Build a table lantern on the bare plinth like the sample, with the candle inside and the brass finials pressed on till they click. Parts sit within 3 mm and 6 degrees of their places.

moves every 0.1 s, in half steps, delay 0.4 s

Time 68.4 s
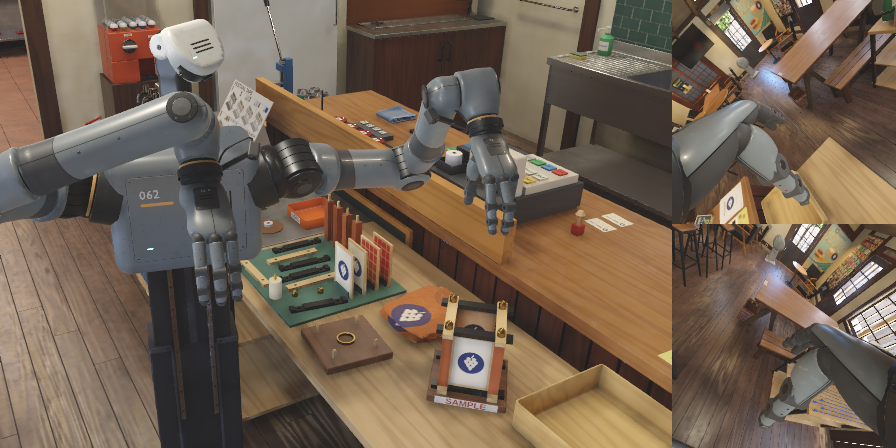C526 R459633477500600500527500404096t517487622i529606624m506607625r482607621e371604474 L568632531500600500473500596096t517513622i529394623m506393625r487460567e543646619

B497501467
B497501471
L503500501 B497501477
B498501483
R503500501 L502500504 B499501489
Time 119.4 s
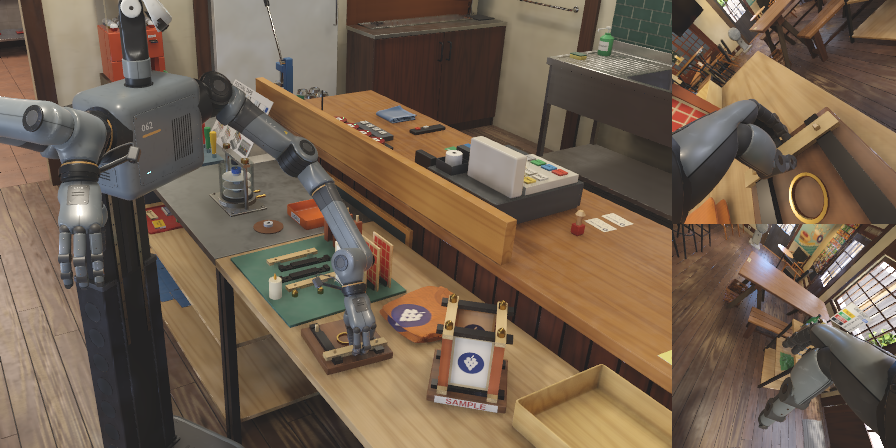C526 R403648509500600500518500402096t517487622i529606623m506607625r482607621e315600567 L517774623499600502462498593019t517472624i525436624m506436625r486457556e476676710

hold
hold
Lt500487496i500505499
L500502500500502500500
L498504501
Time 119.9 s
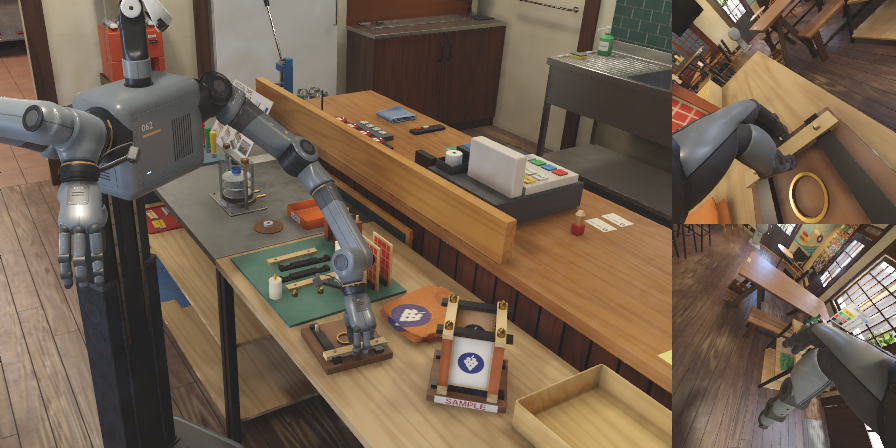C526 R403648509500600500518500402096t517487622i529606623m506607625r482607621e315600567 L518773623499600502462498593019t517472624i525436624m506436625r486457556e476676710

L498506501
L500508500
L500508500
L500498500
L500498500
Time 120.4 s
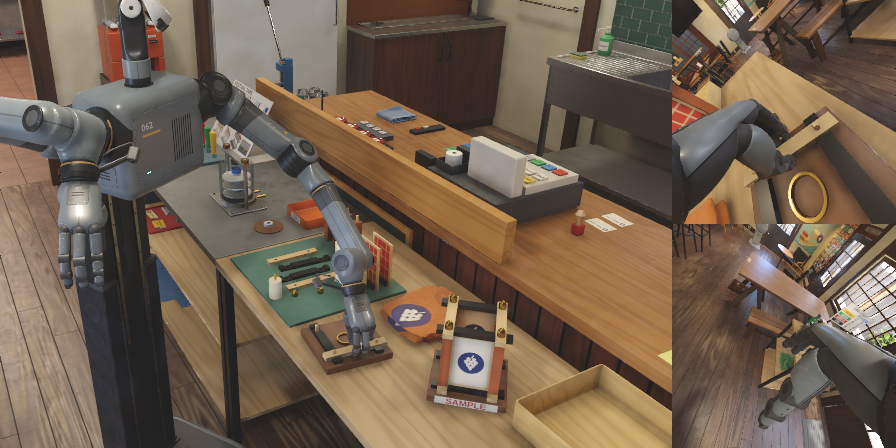C526 R403648509500600500518500402096t517487622i529606623m506607625r482607621e315600567 L517774624499600502463498593019t516471623i525435625m506436625r486457556e476676710

Lt502488497
hold
hold
hold
L500498500
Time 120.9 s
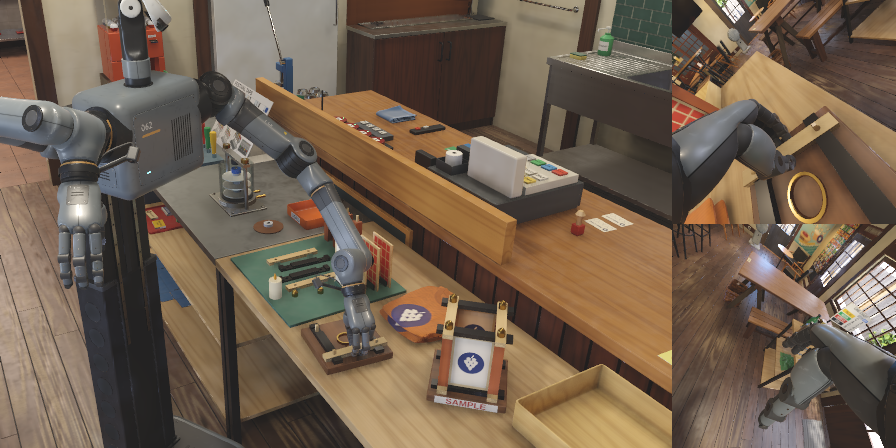C526 R403648509500600500518500402096t517487622i529606623m506607625r482607621e315600567 L517774623499600502463498593019t516471623i525435625m506436625r486457556e476677710

hold
hold
hold
L500498500
L500496500
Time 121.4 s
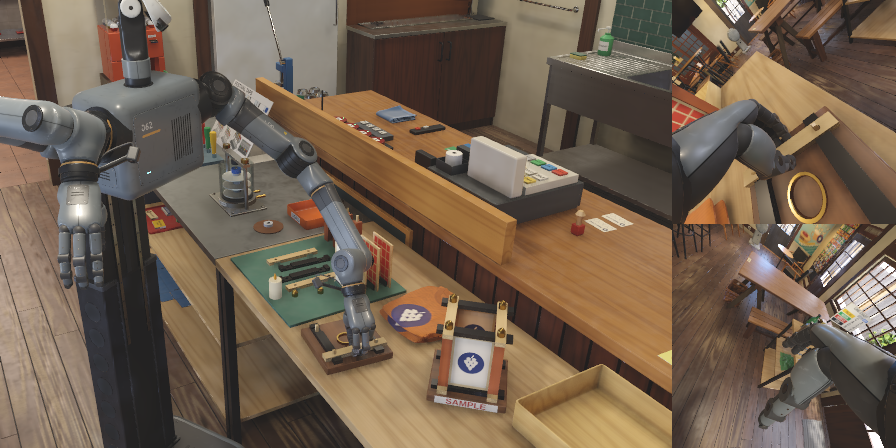C526 R403648509500600500518500402096t517487622i529606623m506607625r482607621e315600567 L517774623499600502463498593019t516471623i525435625m506436625r486457556e476677710

L500498500500498500500
L498506501
L498510501
L500510500
L500506500
L500500500
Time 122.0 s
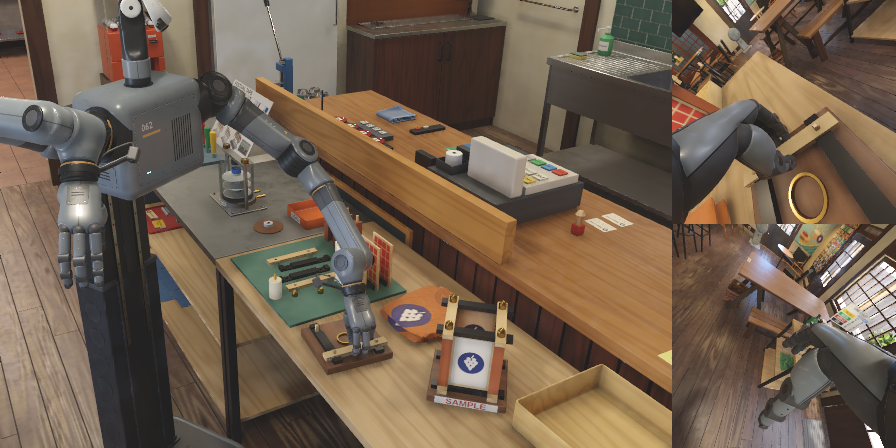C526 R403648509500600500518500402096t517487622i529606623m506607625r482607621e315600567 L517774623499600502462498593019t516471623i525435625m506436625r486457556e476676710

hold
hold
hold
hold
hold
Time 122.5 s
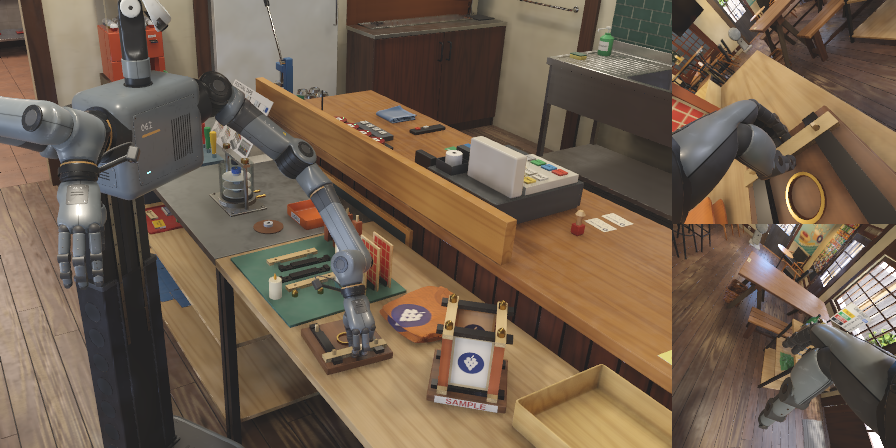C526 R402647509500600500518500402096t517487622i529606623m506607625r482607621e315600567 L517775623499600502462498593019t516471623i525435624m506436625r486457556e475677709

Lt502490498i500505499
Lt501496499i500502499m500502499
Lt500501500i500499500m500499500
hold
Lt500501500i500498500m500498500
Lt500502500i500497500m500497500
Lt500504500i500495500m500495500
Li500495500
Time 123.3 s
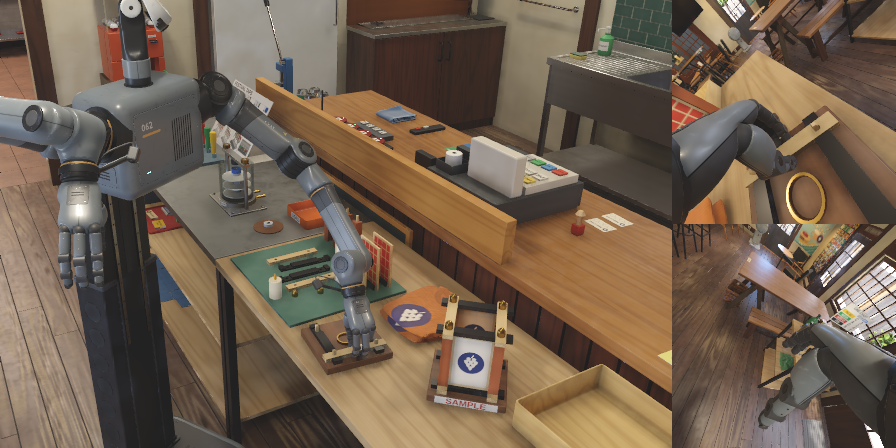C526 R403648509500600500518500402096t517487622i529606623m506607625r482607621e315600567 L517775623499600502462498593021t516473624i525435624m506436625r486457556e475677709

Lt500502500i500495500
Lm500498500
hold
L501488502
L499472503i500500501
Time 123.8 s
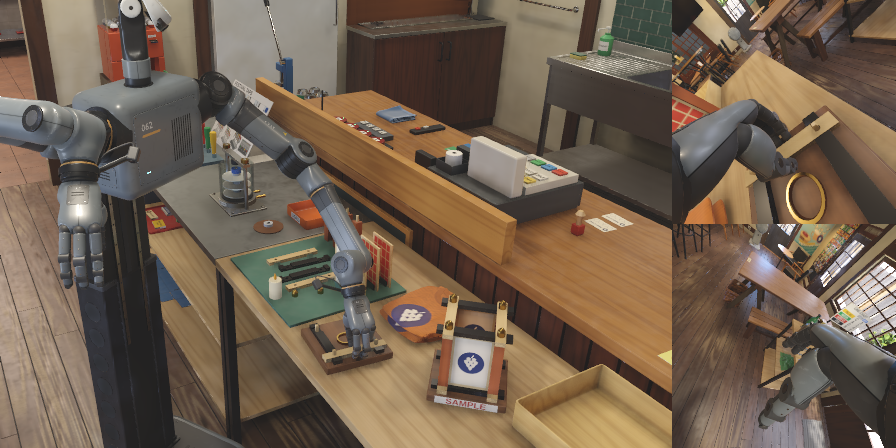C526 R403648509500600500518500402096t517487622i529606623m506607625r482607621e315600567 L517775623499600502462498593029t516477624i526431624m506431625r486457556e475677709

L500454518i500501500r500501504
L497440539i500502500r500501505
L493444568500498500500r500501505
L489462592499496503500r500501505
L487472605499496503500t501500500r500501505
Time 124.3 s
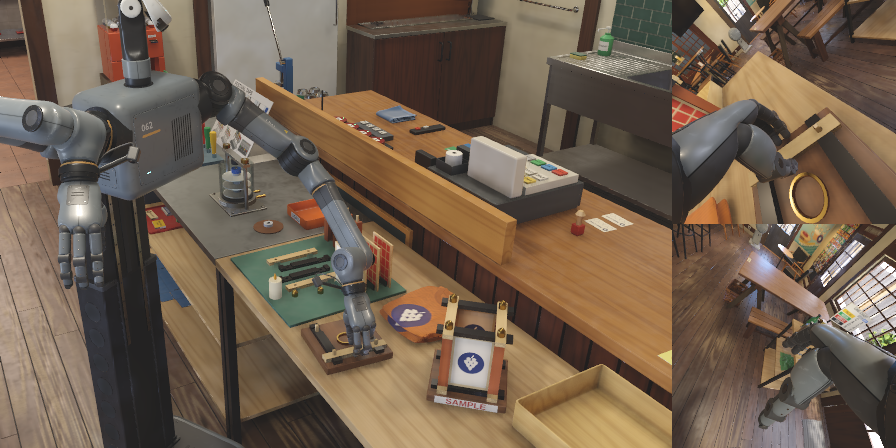C526 R403648509500600500518500402096t517487622i529606623m506607625r482607621e315600567 L517772624500600502462498593032t516477624i526428624m506429625r486457556e477675711

L485472605498496501500r500501504
L480472605
L477474603500498500500
L474474602500496500500r500500501
L471474601
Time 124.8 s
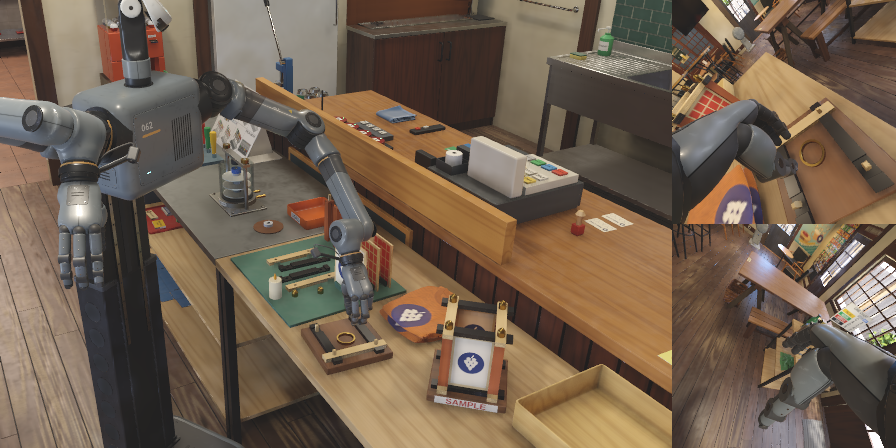C526 R403648509500600500518500402096t517487622i529606623m506607625r482607621e315600567 L516761640499600501461499592032t516477624i526429624m506429625r487459563e480661732

L468474598498496501500
L463474598
L463476589500498500500
L462478581500498500500
L463480574
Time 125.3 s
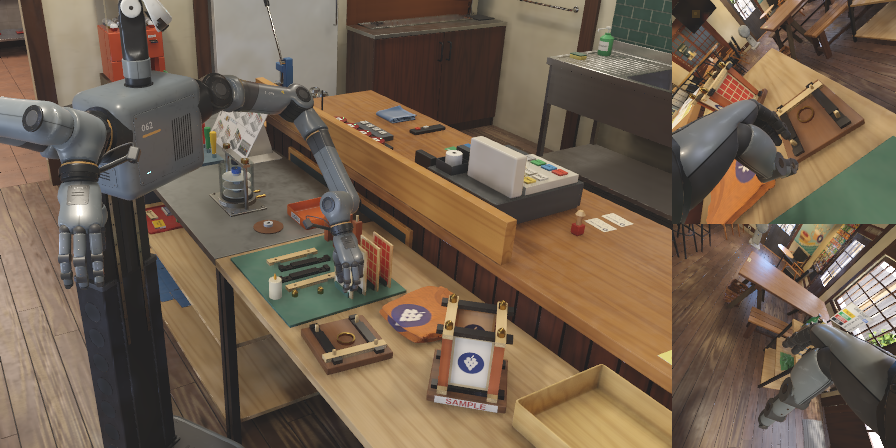C526 R403648509500600500518500402096t517487622i529606623m506607625r482607621e315600567 L510752671500600500457500590032t517477624i526429624m506429625r487460567e470649755

L461482570498498501500
L461484566498496501500
L458502569
L456530573500498500500
L463560565500496500500
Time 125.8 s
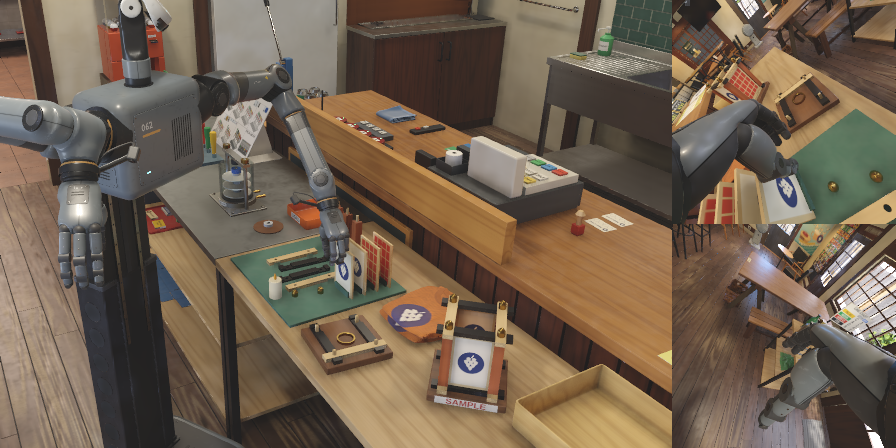C526 R403647509500600500518500402096t517487622i529606623m506607625r482607621e315600567 L500745695500600500455500589032t517477624i526429624m506429625r487460567e452640771

L477586545
L487598524
L495598512
L497578504
L498552501
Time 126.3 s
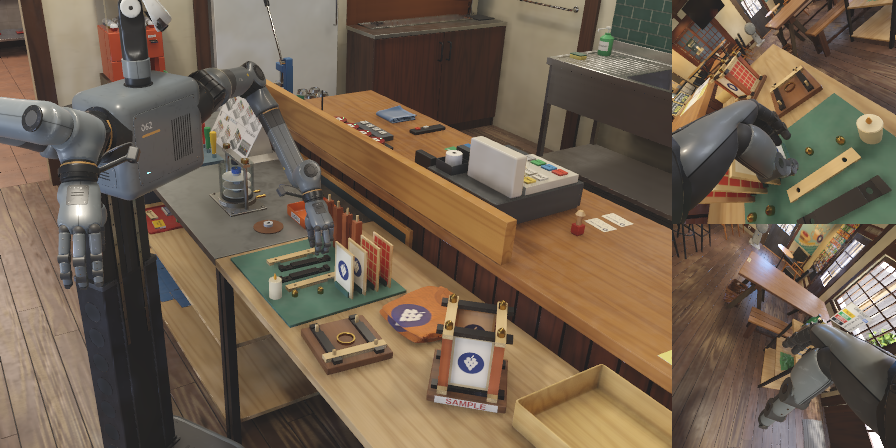C526 R402648509500600500518500402096t517487622i529606623m506607625r482607621e315600567 L489750713500600499452501588032t517477624i526429624m506429625r487460567e433643779

L498526501
L498510501
hold
hold
hold
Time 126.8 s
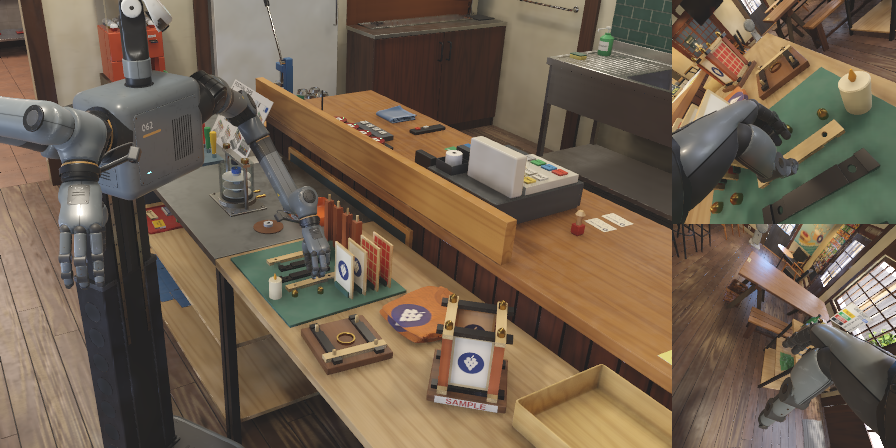C526 R403648509500600500518500402096t517487622i529606623m506607625r482607621e315600567 L487772716499600499452501588032t517477624i526429624m506429625r487460567e427663774

hold
L500500500
L499510498501500497500
L498520496
L498524496499498498500
